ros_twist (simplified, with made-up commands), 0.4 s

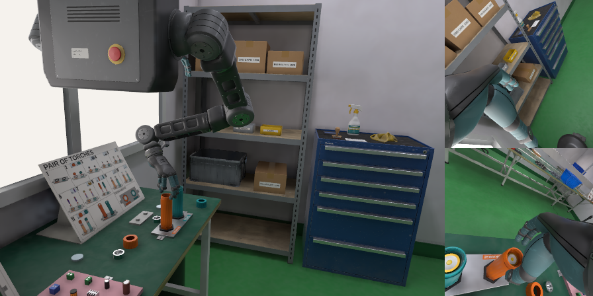R 185 -67 155, 0 0 -100, -51 -86 0, 59, tips 15 10 124, 24 83 125, 7 84 125, -10 40 66. L 681 99 589, 0 1 -100, -82 58 0, 96, tips 15 12 123, 21 -106 124, 4 -106 125, -13 -107 122. Base. Camera -742 -505 563, 94 24 -22, 26 -97 4

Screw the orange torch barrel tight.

right_twist: {linear: {x: 0.002, y: 0.001, z: -0.057}, angular: {x: 0.00, y: 0.00, z: 0.00}}
right_gripper: {position: 0.059}
right_thumb: {thumb_x: 0.000, thumb_y: 0.000, thumb_z: 0.000}
right_index: {index_x: 0.000, index_y: 0.000, index_z: 0.000}
right_middle: {middle_x: 0.000, middle_y: 0.000, middle_z: 0.000}
right_ring: {ring_x: 0.000, ring_y: 0.000, ring_z: 0.000}
left_twist: {linear: {x: 0.000, y: 0.000, z: 0.000}, angular: {x: 0.00, y: 0.00, z: 0.00}}
left_gripper: {position: 0.096}
left_thumb: {thumb_x: 0.000, thumb_y: 0.000, thumb_z: 0.000}
left_index: {index_x: 0.000, index_y: 0.000, index_z: 0.000}
left_middle: {middle_x: 0.000, middle_y: 0.000, middle_z: 0.000}
left_ring: {ring_x: 0.000, ring_y: 0.000, ring_z: 0.000}
cmd_vel: {linear: {x: 0.000, y: 0.000}, angular: {z: 0.000}}
